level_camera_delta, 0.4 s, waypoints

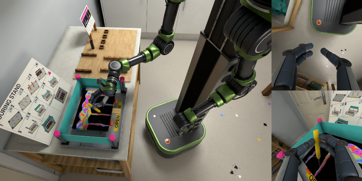R -239 761 446, -66 32 -67, -62 26 74, 7, tips 0 -12 144, 12 12 146, -12 12 146. L 284 1075 415, -4 100 -2, 93 5 37, 20, tips 0 19 145, 12 -18 146, -12 -18 146. Base. Camera 1748, -2 82 58, 100 2 0

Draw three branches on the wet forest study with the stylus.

R504507505500501501493t500527485i500472485m500474486 L500500500500500500501t500500501i500500501m500500501 B500500500
